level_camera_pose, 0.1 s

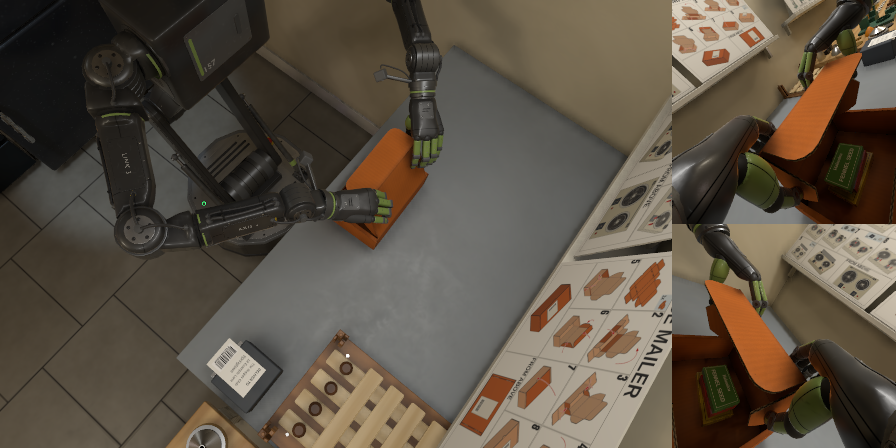R 106 1012 384, 33 94 13, 94 -34 8, 53, tips 15 13 124, 21 80 125, 4 80 125, -12 81 121, -28 83 109. L 215 1018 527, -5 94 -35, -17 34 93, 53, tips 15 -13 125, 21 -82 125, 4 -81 125, -13 -81 122, -27 -83 110. Base. Camera 1982, 3 95 32, 100 -3 0
R526753346533594513594466508053t500500500i500500500m500500500r500500500l500500500 L554754382495594465483534593053t500500500i500500500m500500500r500500500l500500500 B500500500

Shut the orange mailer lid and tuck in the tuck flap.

R524757348544590504589455512051t501501500 L551759384506590456489545589051t501499500i500502500r500501500
